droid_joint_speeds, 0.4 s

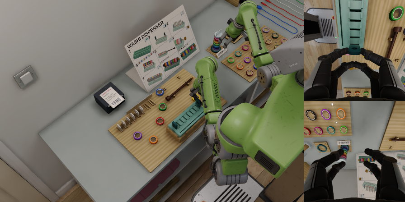R joints 26 -4 61 63 56 -132 -65, 541 -388 207, 28 0 -96, 0 100 0, 50, tips 18 -33 147, 18 33 147, -18 33 147, -18 -33 147. L joints -38 -12 68 49 130 134 -11, 420 -68 130, 0 1 -100, 100 1 0, 23, tips 18 19 146, 18 -19 146, -18 -5 141, -18 5 140. Torso joints 774. Base. Camera -85 640 1462, 42 -33 -84, -68 -74 -5

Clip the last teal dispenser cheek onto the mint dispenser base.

[0.00, -0.01, 0.00, 0.00, 0.00, 0.00, 0.00, 0.60, 0.000, 0.000, 0.000, 0.000, 0.000, 0.000, 0.000, 0.000, 0.000, 0.000, 0.000, 0.000, 0.00, -0.01, -0.01, -0.01, 0.03, -0.04, 0.03, 0.94, 0.000, 0.000, 0.000, 0.000, 0.000, 0.000, 0.000, 0.000, 0.000, 0.000, 0.000, 0.000, 0.000, 0.000, 0.000, 0.000]
